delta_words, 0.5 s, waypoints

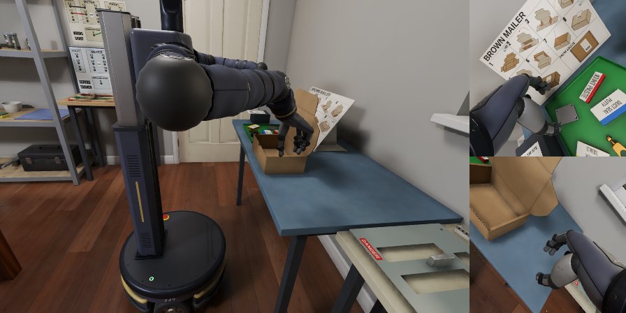R 185 267 606, 0 100 0, 89 0 46, 46, tips 15 16 124, 23 78 125, 7 78 125, -10 40 66, -21 39 60. L 258 281 1307, 0 100 0, -100 0 6, 73, tips 15 -3 124, 24 -91 126, 6 -91 126, -10 -40 66, -22 -39 60. Base. Camera 1182, 3 44 90, 100 -6 0

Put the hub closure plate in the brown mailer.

R right 0 open 1t500500500i500500500m500500500r500500500l500500500 L right 16 down 54 away 27 cw 9 open 1t500500500i500500500m500500500r500500500l500500500 B500500500
